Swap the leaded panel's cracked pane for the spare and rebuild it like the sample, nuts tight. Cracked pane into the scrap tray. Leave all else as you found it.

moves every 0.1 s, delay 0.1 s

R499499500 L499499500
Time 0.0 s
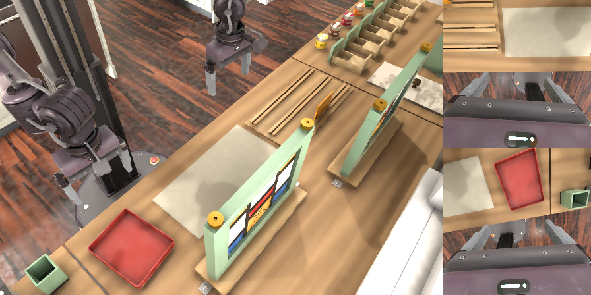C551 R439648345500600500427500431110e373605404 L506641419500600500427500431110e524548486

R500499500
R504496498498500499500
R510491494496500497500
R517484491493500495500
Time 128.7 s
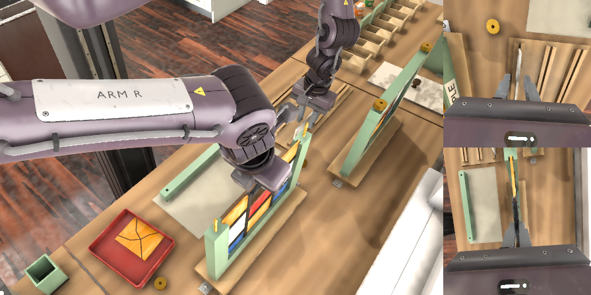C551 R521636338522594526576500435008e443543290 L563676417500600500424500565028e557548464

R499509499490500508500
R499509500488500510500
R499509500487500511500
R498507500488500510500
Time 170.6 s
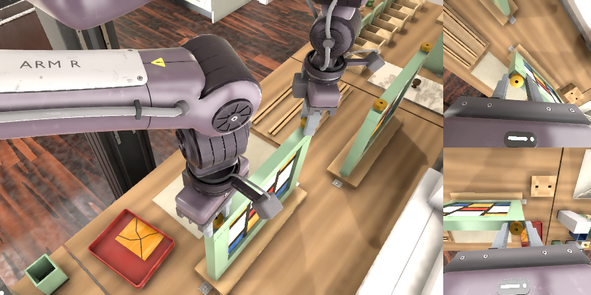C551 R498625311500600500441500419034e434532285 L545625366500600500498500400034e557509424

R500499502500488500500 L499499502500487500500
R500499502500465500500e507484501 L499499502500465500500
R499499502500449500500e509479503 L499499502500450500500
R499498501500445500500 L500500501500445500500
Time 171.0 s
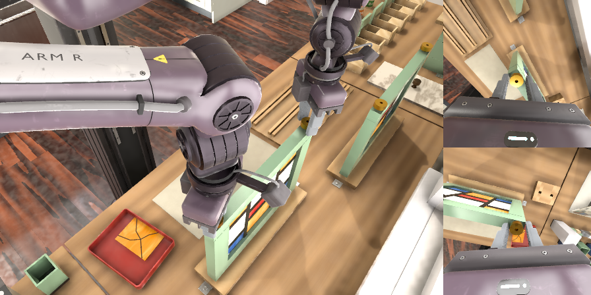C551 R498625311500600500483500401034e436527286 L545625366500600500543500410034e559513426

R499499501500445500500e505489502 L500500501500445500500
R500499501500445500500 L499499501500445500500
R499500501500445500500 L499499501500445500500
R498500501500445500500 L499500501500445500500
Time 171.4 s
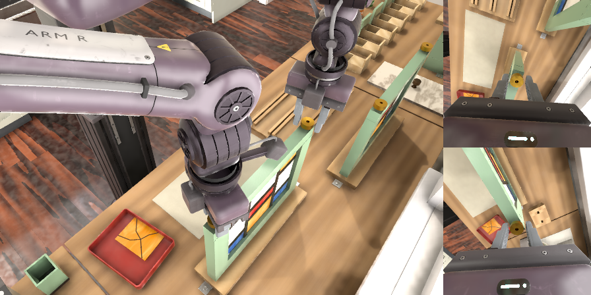C551 R499625312500600500563500422034e437522286 L545625366499600500596500472034e561519429

R499499501500445500500 L499500501500445500500
R499499501500445500500 L499499501500445500500e501509501
R499499500500445500500 L499499501500445500500
R499499500500445499500 L499499501500445499500
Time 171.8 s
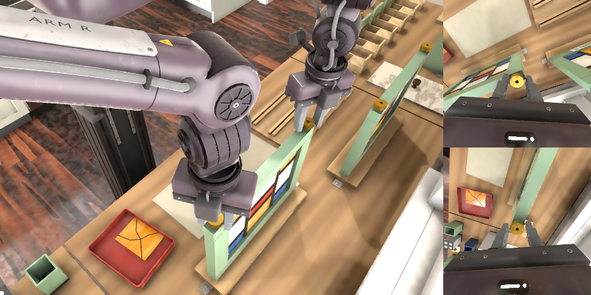C551 R498625312499600500600501495034e439518287 L545625366499600500584501554034e561523431

R499499501500445499500e507488505 L499500501500445500500
R499500501500445500500 L498500500500445500500
R499499501500445500500 L499500501500445500500
R499499501500446500500e503497502 L499499501500445500500e500508499
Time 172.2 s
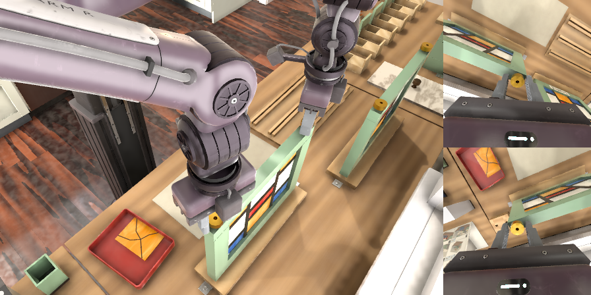C551 R498625312500600500570500572034e441513289 L545625366500600500516500599034e562529433

R499499500500446500500e501502500 L499499501500445500500e500501497
R499500500500445500500e501501500 L499499501500446500500e500498495
R498500500500445499500e501501500 L499499500500445500500
R499499501500445500500e501501500 L498499500500445500500e500501497
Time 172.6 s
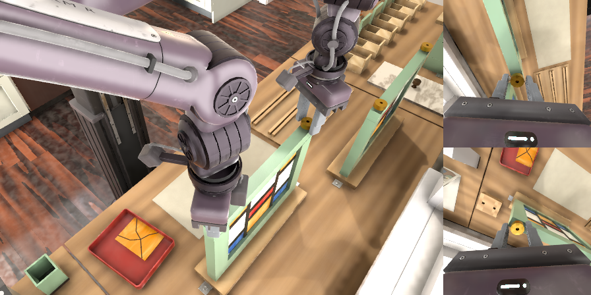C551 R498625311500600500493500600034e441513289 L545625366500600500437500577034e562529433

R499499501500445500500e501502500 L499500501500445500500e500499496
R499499501500445500500e501501500 L499499501500445500500
R499500501500445500500e503501501 L499499501500445500500e500501497
R499500501500445500500e503500501 L499500501500445500500e500499497
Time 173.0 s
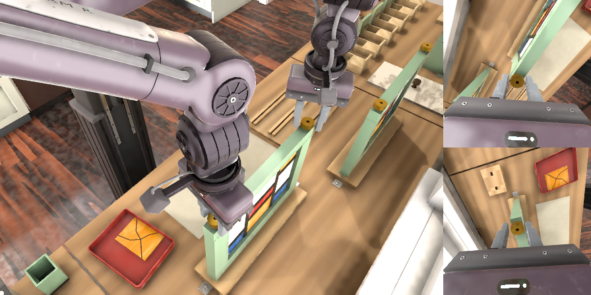C551 R498625312500600500421500561034e441513289 L545625366500600500400500504034e562529432

R499499501500445500500e501500500 L499499501500445500500
R499499501500445500500 L499499501500445500500
R499500501500457500500 L499500501500458500500
R499499500500480500500 L499500501500480500500
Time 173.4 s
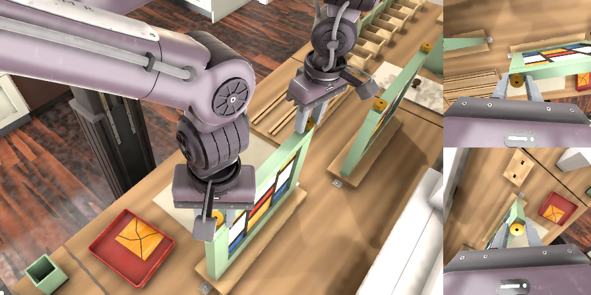C551 R499625312500600500401500489034e442511290 L545625366500600500425500434034e562532433

R499499501
R499499501500500500500
hold
hold
hold
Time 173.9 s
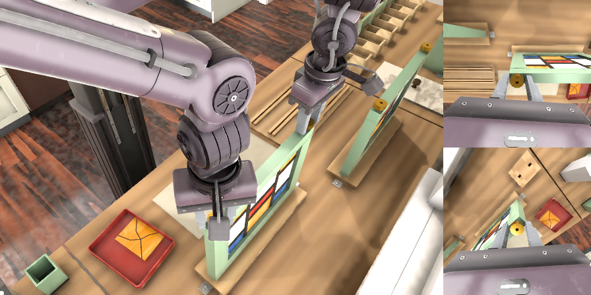C551 R498625312500600500401500484034e442511290 L545625366500600500428500431034e562532433

hold
hold
R498500501500500500466 L499499501500500500466
hold
hold
R499499501
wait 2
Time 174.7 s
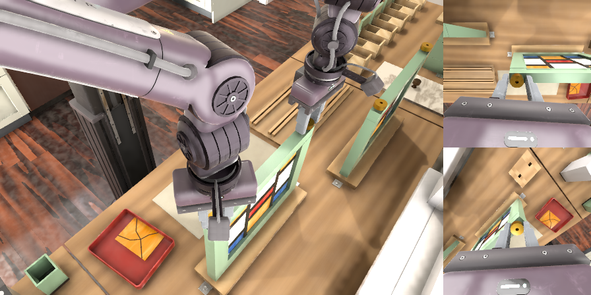C551 R499625312500600500401500484024e442511290 L545625366500600500428500430034e562532433

hold
hold
hold
hold
R498499501500513500500 L499499501500512500500
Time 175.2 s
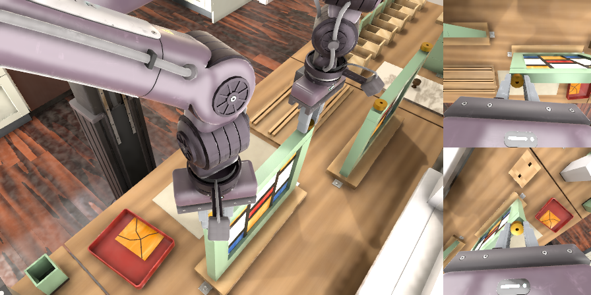C551 R499625312500600500401500484024e442511290 L545625366500600500428500430024e562532433

R498499501500535500500 L499499501500535500500e500493495
R498499501500550500500 L499499501500550500500
R498499501500555500500 L499499501500554500500
R498499501500556500500 L499499501500555500500e500490496
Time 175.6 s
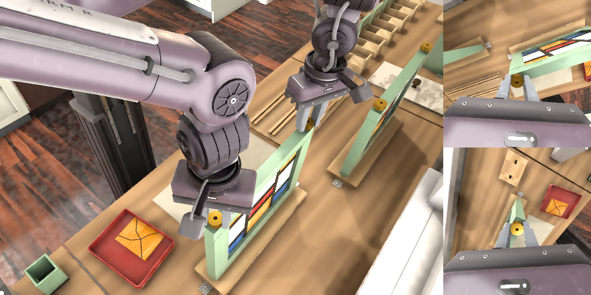C551 R499625312500600500408500539024e439516288 L545625366500600500402500479024e562529432

R498499501500556500500 L499499501500556500500
R498499501500556500500 L499499501500555500500e499490495
R498499501500555500500 L500499501500555500500
R498499501500555500500e499510499 L500499501500555500500e498489493
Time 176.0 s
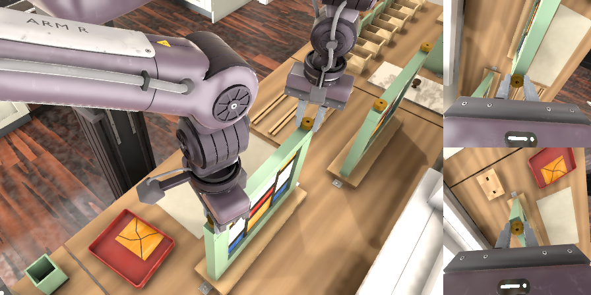C551 R499625312500600500468500595024e437522286 L545625366500600500420500559024e562525431

R498499501500556500500 L500499501500555500500
R498499501500556500500 L500500501500555500500
R498499501500556500500 L500500501500555500500e497488492
R498499501500556500500 L500500501500555500500
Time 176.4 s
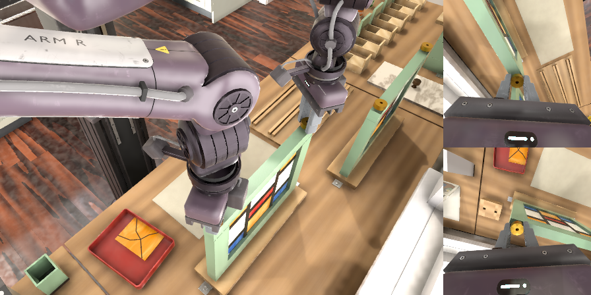C551 R499625312500600500550500587024e436526286 L545625366500600500491500600024e561519429

R498499501500556500500 L500500501500555500500
R498499501500555500500e500509499 L500500501500555500500
R498499501500555500500e502498500 L500500501500555500500
R498499501500556500500 L500500500500555500500e498496494
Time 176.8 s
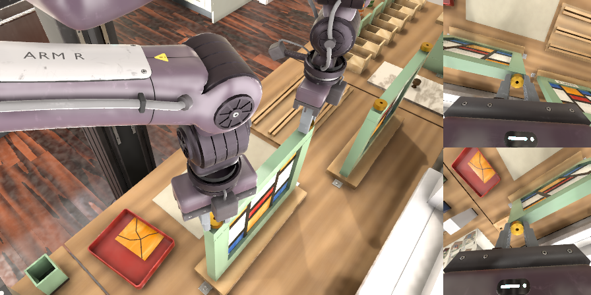C551 R499625312500600500598500520024e435529285 L545625366500600500569500573024e559514427

R498499501500556500500e500504500 L500500500500555500500
R498500501500556500500e502498501 L500500500500555500500e500503498
R498500501500555500500 L500500500500555500500
R498500501500555500500e500504500 L500500500500555500500e500502497
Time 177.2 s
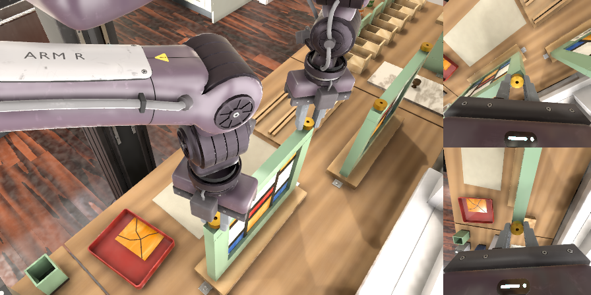C551 R499625312500600500580500440024e435529285 L545625366500600500600500497024e559513426

R498500501500556500500e502499502 L499500500500555500500
R498500501500556500500 L499500500500555500500e500503497
R498500501500556500500e501503500 L499500500500555500500
R498500501500556500500e502498500 L499500500500555500500
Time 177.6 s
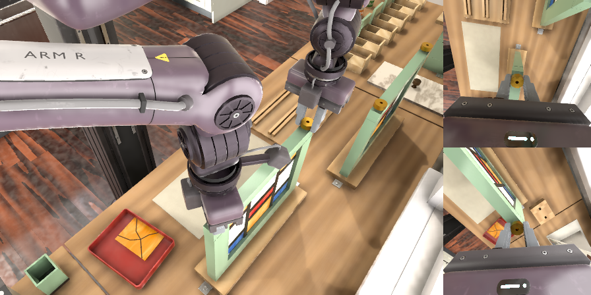C551 R499625312500600500508500400024e435530285 L545625366500600500564500423024e559513426

R498500501500555500500 L499500500500555500500
R498500501500543500500 L499500500500543500500
R498500501500521500500 L499500501500520500500
hold
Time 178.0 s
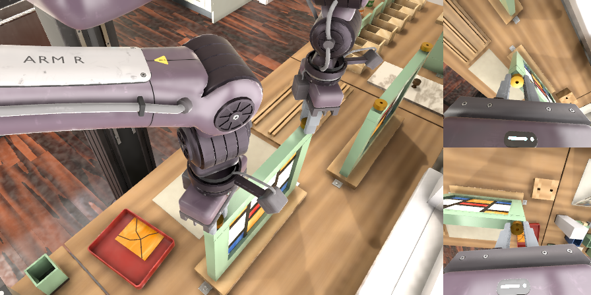C551 R499625312500600500443500418024e435531285 L545625366500600500500500400024e557509424

hold
R498500501500500500510 L499500501500500500510
hold
hold
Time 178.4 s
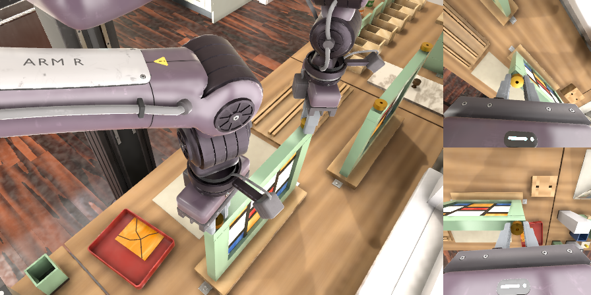C551 R499625312500600500441500419024e434531285 L545625366500600500499500400027e557509424

hold
hold
hold
R500499501500496500500 L499499501500496500500
R500499501500477500500e505494501 L499499501500477500500
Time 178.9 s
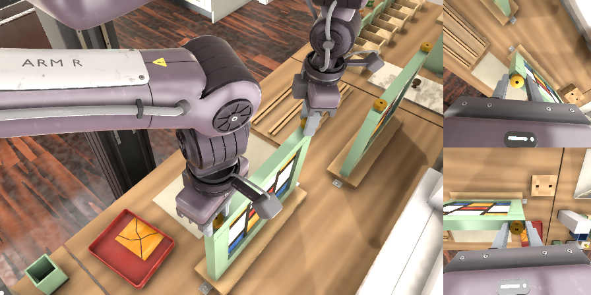C551 R498625312500600500441500419034e434531285 L545625366500600500499500400034e557509424

R499499501500456500500 L499499501499456500500
R499499501500447499500 L499499501499447500500
R499499501500445499500e505489502 L499500501500445500500
R499499501500445500500 L499500500500445500500
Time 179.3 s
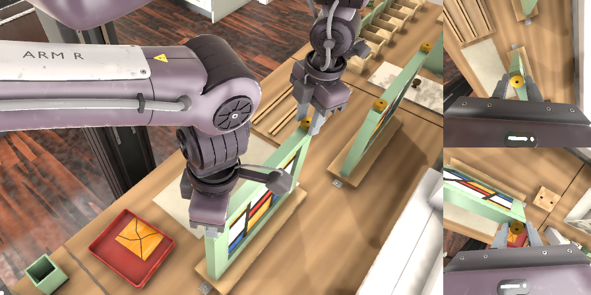C551 R498625312500600501504501400034e435527285 L545625366500600500561500420034e560515427

R499499501500445500500 L499499500500445500500
R499500500500445500500e507489503 L500499501500445500500
R499499501500445500500 L499499501500445500500
R499499501499445500500 L499500501500445500500
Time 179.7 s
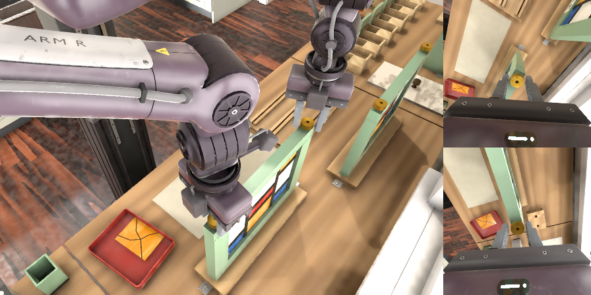C551 R498625312499600500577501437034e437522286 L545625366500600500600500493034e561521430

R499499501500445500500 L499500501500445500500
R499499501500445500500e506488504 L499499501500445500500e501509500
R500499500500445499500 L499499501500445500500
R499500501500445500500e507487505 L499499501500445500500
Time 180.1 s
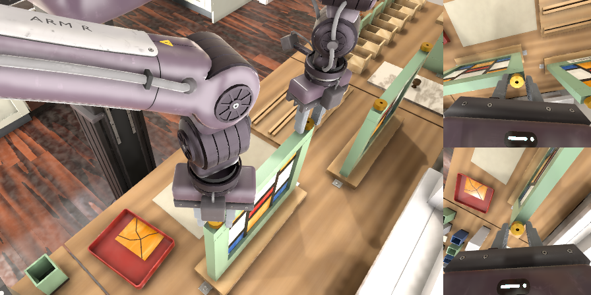C551 R498625312500600500599500516034e439517288 L545625366500600500571500570034e562525431

R499499501500445500500 L499500501500445500500
R499499501500445500500e503496502 L499499500500445500500
R499499501500445500500 L499499501501445500500
R498500500500445500500e501501500 L499500501501445500500e499500496
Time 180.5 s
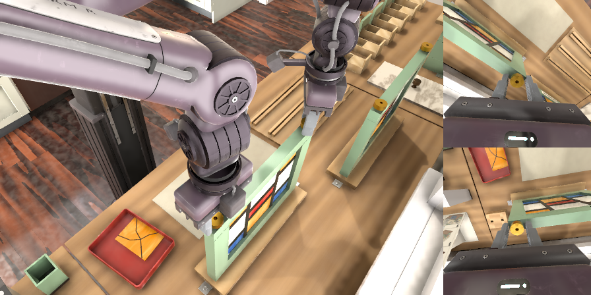C551 R498625312500600500553500585034e441513289 L545625366500600500495500600034e562530433

R499499500500445500500 L499500500500445500500e499496496
R499500500500446500500e500503499 L498499500500445499500
R499499501500445500500 L499499501500445500500e501500499
R498500501500445500500e498504498 L499499501500445500500e500498498
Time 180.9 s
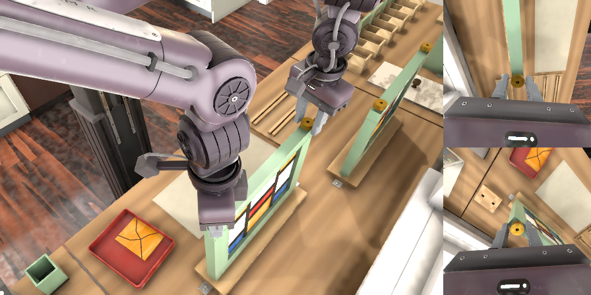C551 R498625312500600500472500596034e441513289 L545625366500600500422500562034e562530433

R499499501500445500500 L499499501500445500500e501500497
R499500501500445500500e500503499 L499500501500445500500e500499496
R500499501500445500500 L500499501500445500500
R499500500500445500500 L499499501500445500500
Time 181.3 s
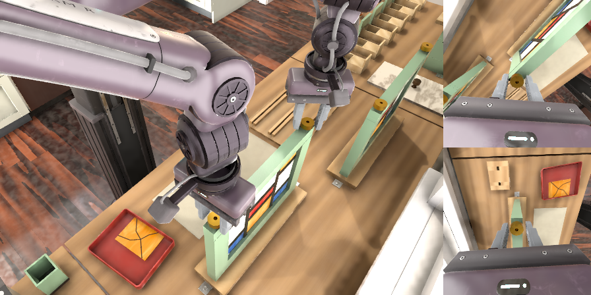C551 R498625312500600500410500543034e441513289 L545625366500600500401500483034e562530433

R499499501500449500500 L499500501500449500500e499507499
R499499501500469500500 L499500501500469500500
R499499501500489500500 L499499501500490500500
L498499501500498500500
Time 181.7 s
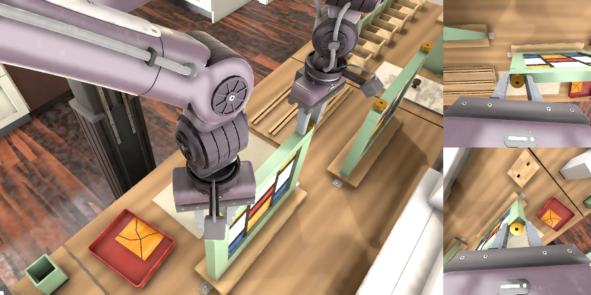C551 R498625312500600500401500485034e442510291 L545625366500600500428500431034e562532433

hold
hold
R499499500500501500466 L499499501500501500466
hold
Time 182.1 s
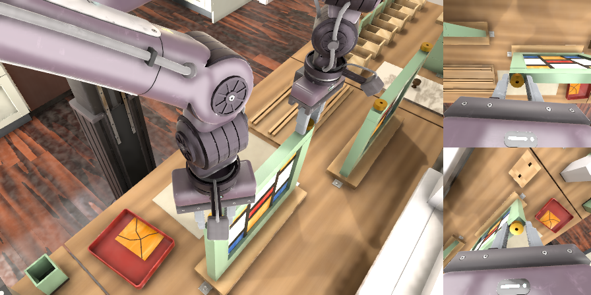C551 R498625312500600500401500484034e442510291 L545625366500600500428500430034e562532433

R499499501500500500500
hold
hold
hold
